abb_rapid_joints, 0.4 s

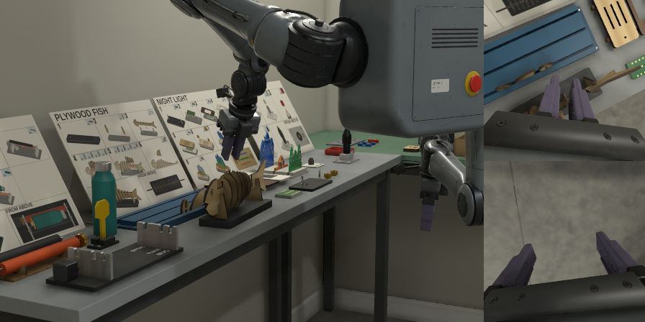R joints -10 -4 29 118 15 -103 99, 324 -431 812, 9 -1 -100, 60 -80 6, 94. L joints 115 11 -125 99 -51 -7 -14, 575 39 1009, 45 -6 -89, -17 -99 -2, 18. Torso joints 516. Base. Camera -1063 1220 1321, 79 -59 -16, -60 -80 -1
T_ROB_R: MoveAbsJ [-9.7,-3.8,29.4,118.1,15.1,-103.4,98.8], vmax, fine, tool0;
T_ROB_R: g_MoveTo 94.0;
T_ROB_L: MoveAbsJ [114.8,11.3,-125.3,98.5,-51.2,-6.8,-13.6], vmax, fine, tool0;
T_ROB_L: g_MoveTo 18.4;
Set_torso [515.7];
Set_base [0.0,0.0,0.0];

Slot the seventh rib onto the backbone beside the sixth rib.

T_ROB_R: MoveAbsJ [-9.7,-3.7,29.4,118.1,15.1,-103.5,98.9], vmax, fine, tool0;
T_ROB_L: MoveAbsJ [112.1,19.0,-127.2,92.9,-38.3,3.2,-51.8], vmax, fine, tool0;
Set_base [0.0,-0.1,0.0];
